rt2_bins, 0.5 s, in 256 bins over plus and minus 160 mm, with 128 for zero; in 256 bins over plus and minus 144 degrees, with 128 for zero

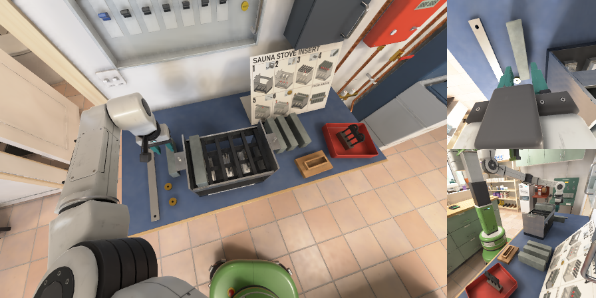R 730 427 130, 0 0 -100, 29 -96 0, 39. Camera 502 197 651, 41 1 -91, 3 -100 0

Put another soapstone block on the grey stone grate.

0 129 129 106 128 128 128 150
